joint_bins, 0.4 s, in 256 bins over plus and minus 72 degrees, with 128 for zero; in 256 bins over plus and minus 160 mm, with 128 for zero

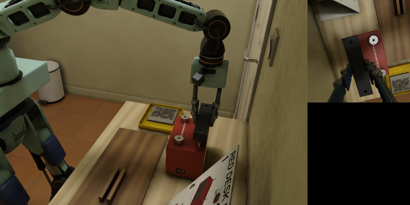R joints 2 62 20 48 -18 72 -77, 699 74 187, 0 0 -100, -100 -1 0, 37. Torso joints 428. Base. Camera 745 -616 660, -24 81 -53, 96 29 0

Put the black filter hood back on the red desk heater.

128 131 127 130 128 123 128 50 128 128 128 128
